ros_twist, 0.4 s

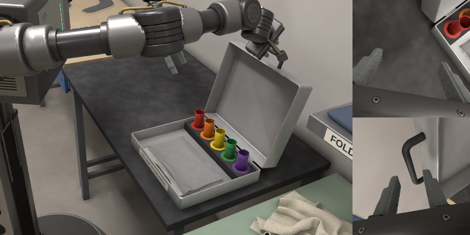R 762 76 384, 38 72 -58, -55 -33 -77, 36. L 490 297 196, 47 -16 -87, -32 -95 0, 86. Base. Camera 486 -1074 863, 1 84 -55, 100 3 6

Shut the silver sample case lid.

right_twist: {linear: {x: 0.031, y: 0.063, z: -0.051}, angular: {x: 0.00, y: 0.00, z: 0.00}}
right_gripper: {position: 0.026}
left_twist: {linear: {x: 0.000, y: 0.000, z: 0.000}, angular: {x: 0.00, y: 0.00, z: 0.00}}
left_gripper: {position: 0.086}
cmd_vel: {linear: {x: 0.000, y: 0.000}, angular: {z: 0.000}}
